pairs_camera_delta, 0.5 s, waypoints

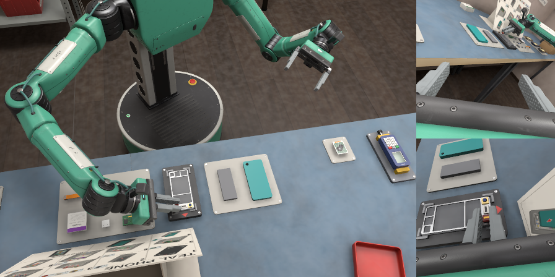R -89 181 960, 81 20 55, 18 81 -56, 12. L 313 -204 1168, -53 79 -32, -82 -57 -4, 110. Base. Camera 1755, 2 -57 -82

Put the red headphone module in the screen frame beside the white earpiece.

R: position x=-1 y=+3 z=+5 grip=-4 | L: rotation rx=-0.1 ry=+0.0 rz=+0.0 | base forward=+0 left=+0 turn_left=+0.0
